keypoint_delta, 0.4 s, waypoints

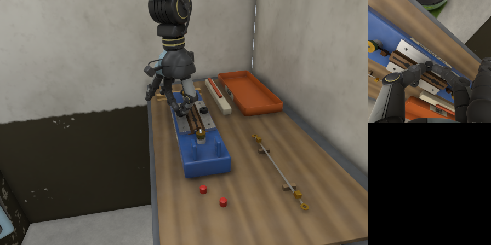R -39 346 688, 0 100 0, -67 0 75, 12, tips 0 -20 175, 30 119 162, 0 16 177, -30 119 162. Camera 455, -4 50 86, 100 7 0

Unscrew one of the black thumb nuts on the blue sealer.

R499502498499500526502500479t500503499i500500500m500496499r500500500
